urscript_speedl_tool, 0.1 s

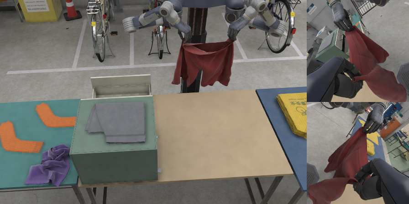R 171 947 1491, 0 100 0, 99 0 -15, 0, tips 15 44 122, 20 58 125, 5 57 124, -13 53 121, -27 54 109. L 483 947 1510, 0 100 0, 96 0 27, 0, tips 17 -44 121, 21 -59 125, 4 -58 125, -12 -53 122, -28 -55 109. Base. Camera 2181, -2 71 70, 100 2 0

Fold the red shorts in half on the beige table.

speedl(in_tool([0.007, -0.001, 0.070, 0.00, 0.00, 0.00]), a=5) # right
rq_move(255) # right
set_thumb([0.000, 0.000, 0.000]) # right
set_index([0.000, 0.000, 0.000]) # right
set_middle([0.000, 0.000, 0.000]) # right
set_ring([0.000, 0.000, 0.000]) # right
set_little([0.000, 0.000, 0.000]) # right
speedl(in_tool([-0.002, 0.001, 0.070, 0.00, 0.00, 0.00]), a=5) # left
rq_move(254) # left
set_thumb([0.000, 0.000, 0.000]) # left
set_index([0.000, 0.000, 0.000]) # left
set_middle([0.000, 0.000, 0.000]) # left
set_ring([0.000, 0.000, 0.000]) # left
set_little([0.000, 0.000, 0.000]) # left
set_base([0.000, 0.000, 0.00])
